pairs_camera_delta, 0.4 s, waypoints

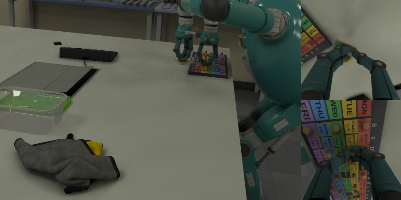R 264 -180 1916, -9 93 37, -98 -15 14, 1, tips 0 -9 146, 12 9 147, -12 10 147. L 137 -184 1749, -7 93 36, -69 21 -69, 2, tips 0 11 145, 12 -8 146, -12 -8 147. Base. Camera 539, 7 -93 -36

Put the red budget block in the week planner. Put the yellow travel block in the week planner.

R: position x=+0 y=+0 z=+0 grip=+8 thumb thumb_x=+0 thumb_y=-7 thumb_z=+0 index index_x=+0 index_y=+5 index_z=+0 middle middle_x=+0 middle_y=+5 middle_z=+0 | L: position x=+4 y=-4 z=+8 rotation rx=-0.1 ry=+0.9 rz=+0.3 grip=-2 thumb thumb_x=+0 thumb_y=-2 thumb_z=-1 index index_x=+0 index_y=+1 index_z=+0 middle middle_x=+0 middle_y=+1 middle_z=-1 | base forward=+0 left=+0 turn_left=+0.0
